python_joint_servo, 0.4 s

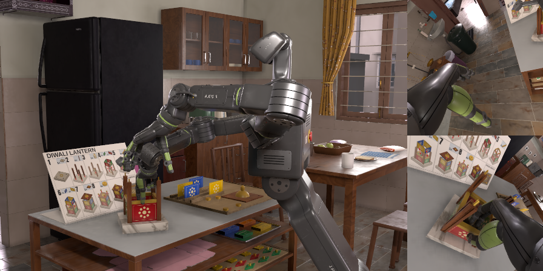R joints 79 -5 -99 67 52 -106 129, 527 12 121, 4 -6 -100, 54 -84 8, 22, tips 15 28 124, 24 65 125, 7 65 125, -10 42 64, -22 41 57. L joints 57 119 -46 135 96 -55 27, 314 400 325, 1 0 -100, -100 0 -1, 96, tips 15 12 123, 21 -106 124, 4 -106 125, -13 -107 122, -28 -104 102. Torso joints 450. Base. Camera -218 1554 574, 31 -94 -12, -95 -31 1
right.servo_j([1.386, -0.093, -1.723, 1.168, 0.901, -1.847, 2.260])
right.gripper.move(0.022)
right.move_thumb(0.015, 0.028, 0.124)
right.move_index(0.024, 0.065, 0.125)
right.move_middle(0.007, 0.065, 0.125)
right.move_ring(-0.010, 0.042, 0.064)
right.move_little(-0.022, 0.041, 0.057)
left.servo_j([0.996, 2.085, -0.797, 2.355, 1.670, -0.957, 0.463])
left.gripper.move(0.096)
left.move_thumb(0.015, 0.012, 0.123)
left.move_index(0.021, -0.106, 0.124)
left.move_middle(0.004, -0.106, 0.125)
left.move_ring(-0.013, -0.107, 0.122)
left.move_little(-0.028, -0.104, 0.102)
torso.move(0.450)
base.move(0.000, 0.000, 0.000)

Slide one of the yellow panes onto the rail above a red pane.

right.servo_j([1.470, -0.066, -1.646, 1.239, 0.941, -1.942, 2.229])
right.move_thumb(0.015, 0.029, 0.124)
right.move_ring(-0.010, 0.041, 0.065)
right.move_little(-0.022, 0.040, 0.058)
